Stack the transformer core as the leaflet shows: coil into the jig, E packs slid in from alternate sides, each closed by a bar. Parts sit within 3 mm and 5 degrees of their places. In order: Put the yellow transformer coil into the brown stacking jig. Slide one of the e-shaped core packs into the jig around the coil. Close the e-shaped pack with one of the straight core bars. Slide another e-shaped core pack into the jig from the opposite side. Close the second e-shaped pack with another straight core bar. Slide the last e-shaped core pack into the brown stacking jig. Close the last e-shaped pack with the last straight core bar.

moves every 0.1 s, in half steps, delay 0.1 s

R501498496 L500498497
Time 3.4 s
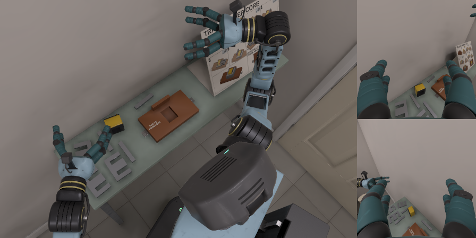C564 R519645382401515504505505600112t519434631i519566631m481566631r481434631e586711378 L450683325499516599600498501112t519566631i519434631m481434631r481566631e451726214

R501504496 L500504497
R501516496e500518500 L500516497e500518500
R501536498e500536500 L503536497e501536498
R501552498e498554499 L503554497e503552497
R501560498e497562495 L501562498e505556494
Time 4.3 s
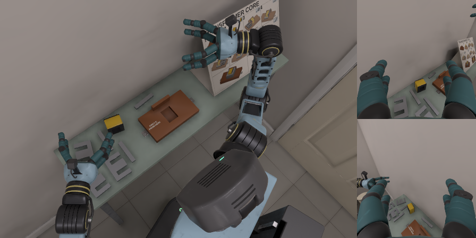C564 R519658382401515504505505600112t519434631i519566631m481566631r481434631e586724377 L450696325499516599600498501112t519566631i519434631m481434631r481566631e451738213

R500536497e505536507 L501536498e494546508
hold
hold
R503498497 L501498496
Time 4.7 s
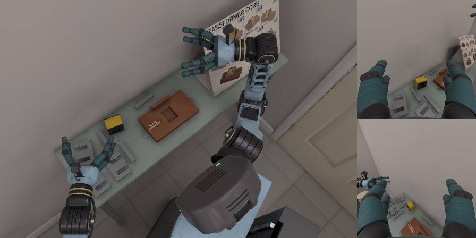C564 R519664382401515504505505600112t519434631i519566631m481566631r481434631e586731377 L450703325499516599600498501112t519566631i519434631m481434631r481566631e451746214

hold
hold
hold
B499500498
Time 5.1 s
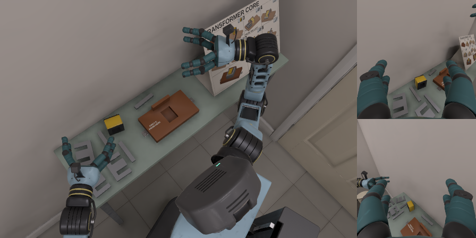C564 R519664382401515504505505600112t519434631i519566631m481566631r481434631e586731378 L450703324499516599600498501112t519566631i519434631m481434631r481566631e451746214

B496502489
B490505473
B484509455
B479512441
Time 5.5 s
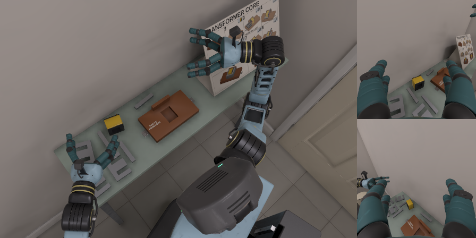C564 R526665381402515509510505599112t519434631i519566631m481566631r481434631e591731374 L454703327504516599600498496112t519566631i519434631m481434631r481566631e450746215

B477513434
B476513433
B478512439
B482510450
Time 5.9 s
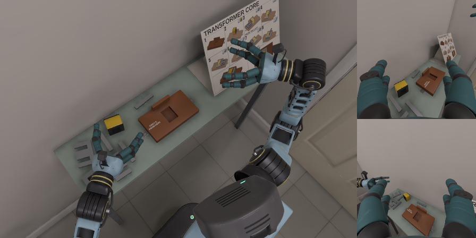C564 R554664372405515527528505596112t519434631i519566631m481566631r481434631e615731355 L473703333522516596597499478112t519566631i519434631m481434631r481566631e448746224

B489507467
B495503485
hold
hold
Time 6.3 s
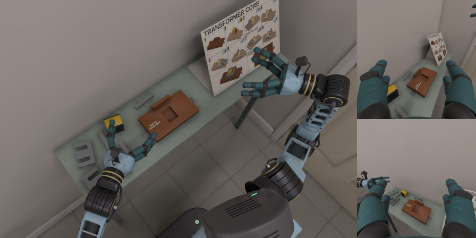C564 R565664366407515535536505593112t519434631i519566631m481566631r481434631e627731342 L481703334530516594595499470112t519566631i519434631m481434631r481566631e447746229

hold
hold
hold
hold
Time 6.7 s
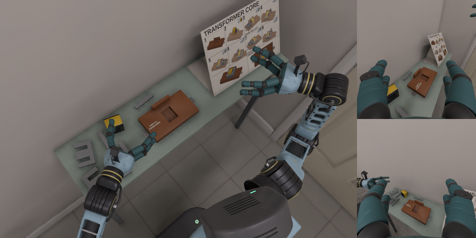C564 R564664367407515534536505593112t519434631i519566631m481566631r481434631e627731342 L480703334530516594595498470112t519566631i519434631m481434631r481566631e447746229

hold
L496488505500498500500t500494500i500506500m500506500r500494500
L488482515496494500500t500488500i500512500m500512500r500488500
L476498534488482504500t500488500i500512500m500512500r500488500
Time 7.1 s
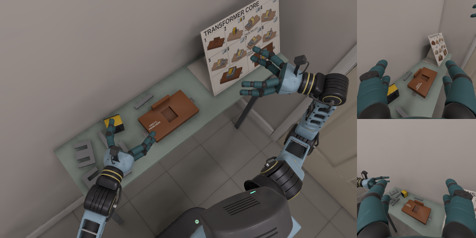C564 R564664367407515535536505593112t519434631i519566631m481566631r481434631e627731342 L480702335529516594596498471110t519563631i519437631m481437631r481563631e447746229

L465526551478472506500t500496501i500504501m500504501r500496501
L455552566472460506500t500488501i500519502m500519502r500480502
L449564575468454505500t500496500i500507501m500507501r500493501
L446570577464450503500t500484500i500525500m500525500r500475500
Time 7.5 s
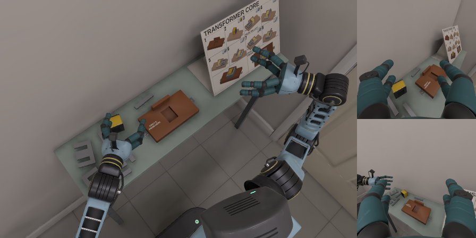C564 R564664367407515535536505593112t519434631i519566631m481566631r481434631e627731342 L473707344513529595599498487084t519550632i519450633m481450633r481549633e446743238

L445572579463450501500t500504499i500495498m500495498r500506498e526482586
L443574579462450498500t500505499i500492498m500492498e528476586
L446574577463452496500e516458579
L452570567467456496500e501442567
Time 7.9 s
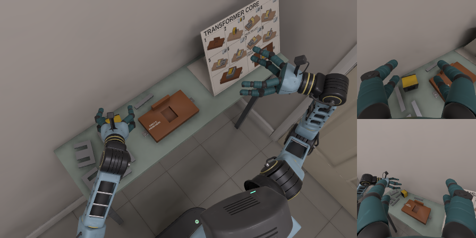C564 R564664367407515535536505593112t519434631i519566631m481566631r481434631e627731342 L463720359486549586599499517082t519550631i519452632m481452632r481548632e450740252

L460564553472462495500e492438553
L470556533481470495500e492450536
L480546518487478495500e492464520
L491534505493488497500e490474509
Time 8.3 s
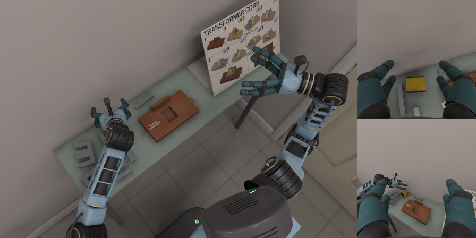C564 R564664367407515535536505593112t519434631i519566631m481566631r481434631e627731342 L456732368471562573593500538087t519552631i519448631m481448631r481552631e450731262

L496522500e490484503
L499512497e490488498
Le492488499
hold
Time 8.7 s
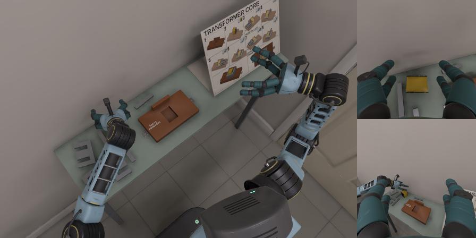C564 R564664367407515535536505593112t519434631i519566631m481566631r481434631e627731342 L455736368469564570591500541087t519552631i519448631m481448631r481552631e448727263

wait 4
L500498496
hold
L498498495
L500498496
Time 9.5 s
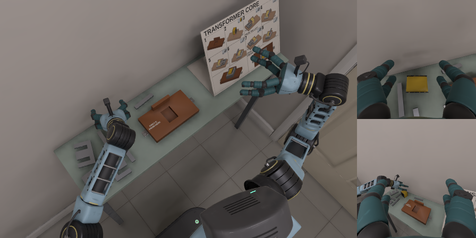C564 R564664367407515534536505593112t519434631i519566631m481566631r481434631e627731342 L455736368469564570591500541087t519552631i519448631m481448631r481552631e447726262

hold
hold
L501516496t500497500i500504500m500504500r500496500e495496496
L501532496500498500500t500491501i500514501m500514501r500487501e490494492
L502546494t500496501i500507501m500507501r500494501e491500490
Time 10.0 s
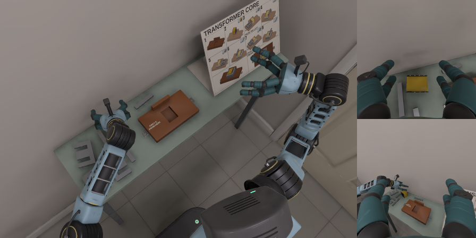C564 R564664367407515534536505593112t519434631i519566631m481566631r481434631e627731342 L455736368469564570591500541087t519552631i519449631m481449631r481552631e447726262

L502548494t500501500i500498500m500498500r500502500
L502548494r500506499e495506490
L501544496e495500491
L499536497e495496496
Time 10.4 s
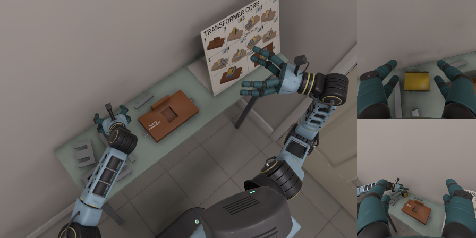C564 R564664367407515534536505593112t519434631i519566631m481566631r481434631e627731342 L456743368468564570591500542078t519548632i519454632m481454632r481547632e446727260

L499524497
L499514497
hold
L499502497
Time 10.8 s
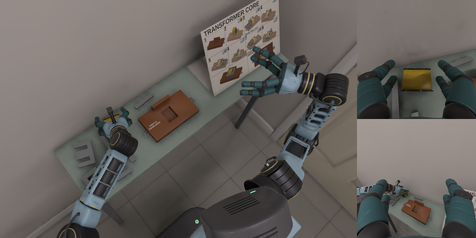C564 R564664367407515535536505593112t519434631i519566631m481566631r481434631e627731342 L456749368468564570591500542083t519550631i519450631m481450631r481550631e445727259

hold
hold
L501500498t500489500i500511500m500511500r500488500
hold
L503500499t500489500i500511500m500511500r500488500
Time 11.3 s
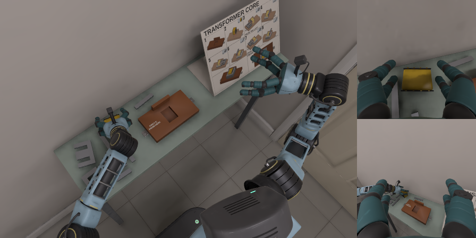C564 R564664367407515535536505593112t519434631i519566631m481566631r481434631e627731342 L456750368468564570591500542081t519548631i519451631m481451631r481549631e445727259

Lt500489500i500511500m500511500r500488500
Lt500488500i500511500m500511500r500488500
Li500511500m500507500r500501500
Lt500497499i500508499m500510499r500489499
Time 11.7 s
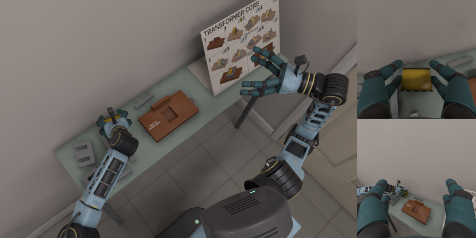C564 R565664367407515535536505593112t519434631i519566631m481566631r481434631e627731342 L456750368468564570591500542048t519531631i519467632m481463632r481537631e445727259

Lt500490496i500520494m500526494r500473494
Lt500480492i500533486m500541485r500458485
Lt500479492i500533485m500544483r500455483
Lt500487496i500520491m500543484r500456484
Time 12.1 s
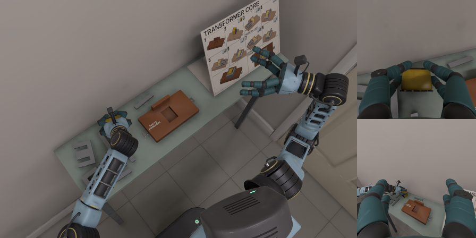C564 R564664367407515535536505593112t519434631i519566631m481566631r481434631e627731342 L456750368468564570591500542020t519520628i519484627m481464631r481536631e445727259

Lt500515506i500477509m500509500r500490500
Lm500511500r500488500
Lm500513499r500486499
Lm500516499r500484499
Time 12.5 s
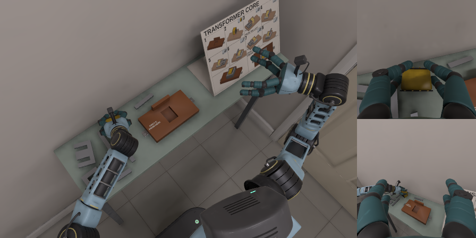C564 R564664367407515535536505593112t519434631i519566631m481566631r481434631e627731342 L456750368468564570591500542027t519524630i519481630m481463632r481537632e445727259

Lm500518498r500482498
Lm500519497r500480497
Lm500521496r500479497
Lm500523496r500477496
Lm500524495r500475495
Lm500526494r500473495
Lm500528494r500472494
Lm500529493r500470493
Lm500531492r500469492
Lm500532491r500467491
Lm500534490r500466490
Lm500535490r500464490
L499492497m500536489r500463489
L499474497m500538488r500461488
L501450496m500539487r500460487
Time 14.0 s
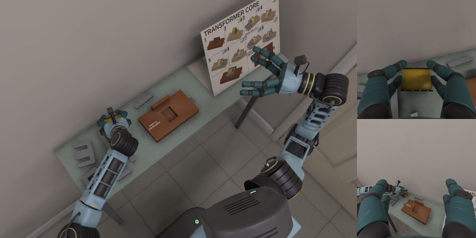C564 R564664367407515535536505593112t519434631i519566631m481566631r481434631e627731342 L456750368468564570591500541037t519527631i519474631m481464632r481536632e445727259

L507422498502506501500m500541486r500459486
L522414500502518501500m500542485r500457485
L540418507502536501500m500543484r500456484
L561438513500550500500m500544483r500455483
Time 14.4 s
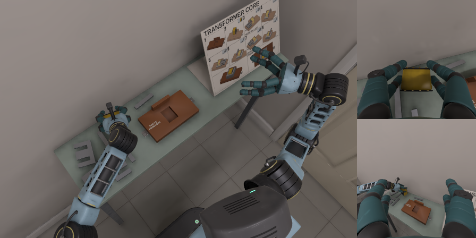C564 R564664367407515535536505593112t519434631i519566631m481566631r481434631e627731342 L457740368470564571592500538037t519527631i519474631m481464632r481536632e444723261

L579460518500558500500m500545483r500454482
L591478521501560498500m500546482
L594488522501560498500m500547482
L596492523501562498500
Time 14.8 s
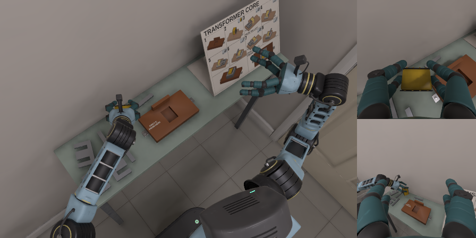C564 R564664367407515535536505593112t519434631i519566631m481566631r481434631e627731342 L470732372494564576600501508037t519527631i519473631m481464632r481536632e443719262

L594492522500562500500
L597492521500562500500r500453482
L597492521501560498500
L597492521503560499500
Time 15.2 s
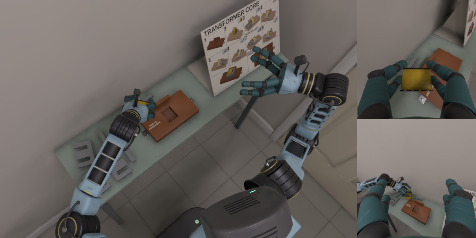C564 R564664367407515535536505593112t519434631i519566631m481566631r481434631e627731342 L487731376521565573596500472037t519527631i519473631m481464632r481536632e447717267

L595494520503560499500
L587502519500558500500
L573520516500554500500
L554532511500544500500
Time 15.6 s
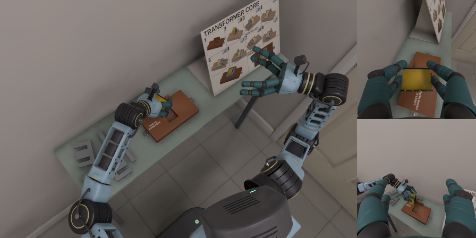C564 R564664367407515535536505593112t519434631i519566631m481566631r481434631e627731342 L504731380546564561580500440037t519527631i519473631m481464632r481536632e456715276

L531540504503532499500
L515536500502518501500
L504528495500508500500
L500516496
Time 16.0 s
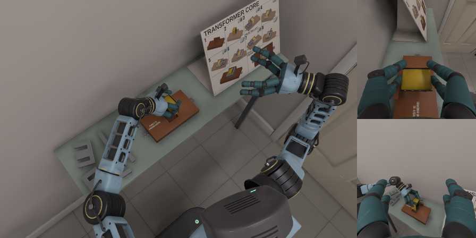C564 R564664367407515535536505593112t519434631i519566631m481566631r481434631e627731342 L512738382559564550565500424037t519527631i519473631m481464632r481536632e463716280

L500506496
hold
hold
hold
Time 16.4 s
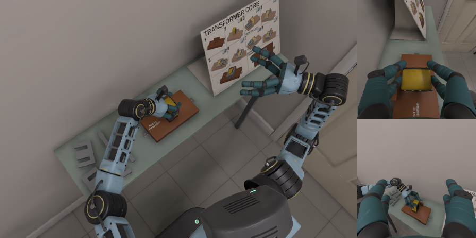C564 R564664367407515535536505593112t519434631i519566631m481566631r481434631e627731342 L512740382559564549564500423037t519527631i519473631m481464632r481536632e464717280

L500498496
L500502496
L500508496502502501500
L500510496
L499510497
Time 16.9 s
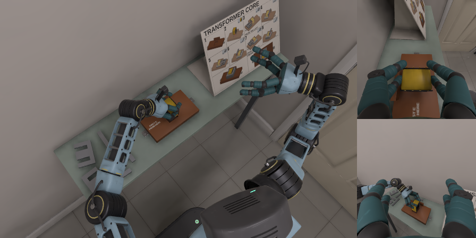C564 R564664367407515534536505593112t519434631i519566631m481566631r481434631e627731342 L512741382559564549564500423037t519527631i519473631m481464632r481536632e464718280

L499510497
L500510496
L500510496
L500510496
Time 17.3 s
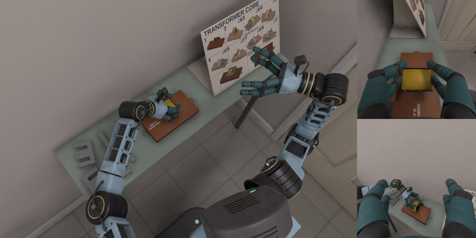C564 R564664367407515534536505593112t519434631i519566631m481566631r481434631e627731342 L512744382559564549563500422037t519527631i519473631m481464632r481536632e464719280

L500510496
L499512497
L499510497
L499510497
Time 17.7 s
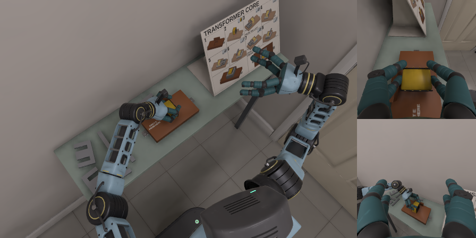C564 R564664367407515535536505593112t519434631i519566631m481566631r481434631e627731342 L512746382559564549563500422037t519527631i519473631m481464632r481536632e465720280

L500508496
hold
hold
Lm500539488r500461488
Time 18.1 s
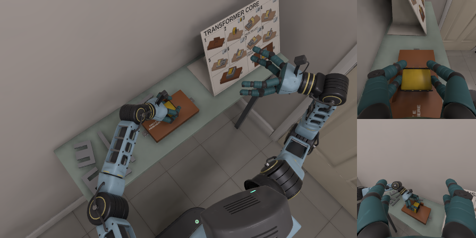C564 R564664367407515535536505593112t519434631i519566631m481566631r481434631e627731342 L512748382559564549563500422037t519527631i519473631m481464632r481536632e465721280

Lm500489500r500511500
Lm500485499r500515499
Lm500483498r500517498
Lm500489498r500511498
Lm500498499r500499500
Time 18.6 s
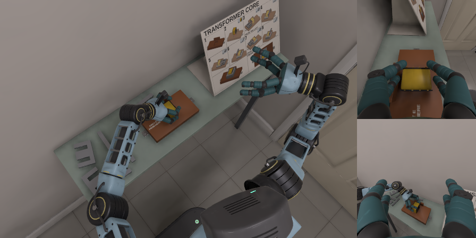C564 R564664367407515535536505593112t519434631i519566631m481566631r481434631e627731342 L512748381559564549563500422037t519527631i519473631m481455632r481547632e465721280

Lm500505500r500493500
Lm500507500
Lr500495500
hold
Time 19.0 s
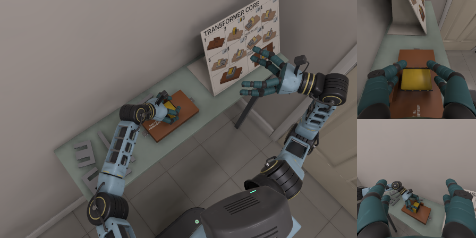C564 R564664367407515534536505593112t519434631i519566631m481566631r481434631e627731342 L512748382559564549563500422037t519527631i519473631m481454631r481545631e465721280

Lm500502500
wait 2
L499480497t500518500i500482500m500499500r500501500
L495462491t500529500i500470500m500487500r500513500
L479442477t500535500i500463500m500478500r500523500
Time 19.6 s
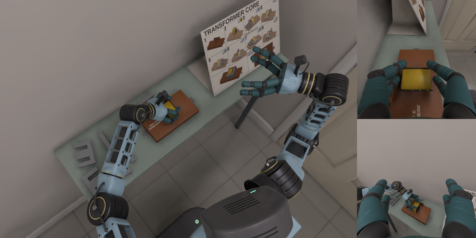C564 R564664367407515535536505593112t519434631i519566631m481566631r481434631e627731342 L512748382559564549563500422043t519530631i519471631m481457631r481543631e465720280

L461438457499498502500m500479500e455496473
L437454432t500513499e435510453
L421478413497498503500
L410500402497500503500
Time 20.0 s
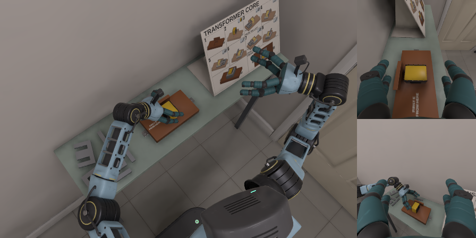C564 R565664367407515534535505593112t519434631i519566631m481566631r481434631e627731342 L506738376558565549564501423112t519564631i519436632m481436631r481565631e457719276

L407510399497500503500
L405514398495500502500
L405514398494500504500
L404514400
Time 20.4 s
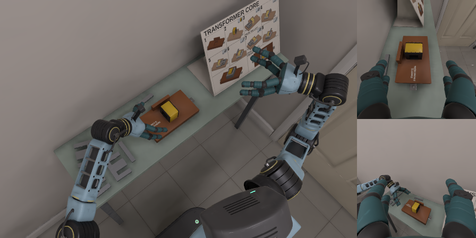C564 R564664367407515534535505593112t519434631i519566631m481566631r481434631e627731342 L490739359556566549565501424112t519566631i519434631m481434631r481566631e444723260

L407516399496502505500
L407516399495500502500
L407516399495500502500
L404516400495500502500
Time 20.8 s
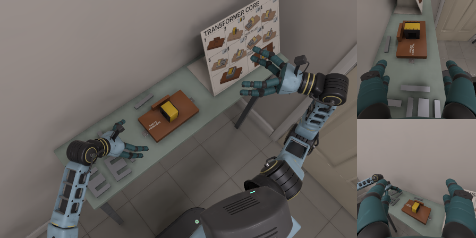C564 R564664367407515534535505593112t519434631i519566631m481566631r481434631e627731342 L476741344555569548565501424112t519566631i519434631m481434631r481566631e435725243

L404514400496500505500
L405516398
L406518401497500503500
L416522409495500502500
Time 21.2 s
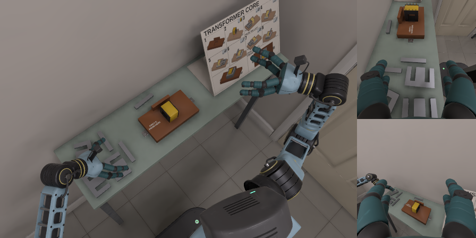C564 R564664367407515534535505593112t519434631i519566631m481566631r481434631e627731342 L457744325553571547566501425112t519566631i519434631m481434631r481566631e432723225

L429526423495500502500
L449530445
L466532465497500501500
L482528480
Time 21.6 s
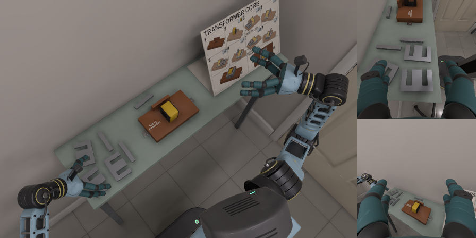C564 R564664367407515534535505593112t519434631i519566631m481566631r481434631e627731342 L444748312552572546566500425112t519566631i519434631m481434631r481566631e431721213

L493522491
hold
L501506498
hold
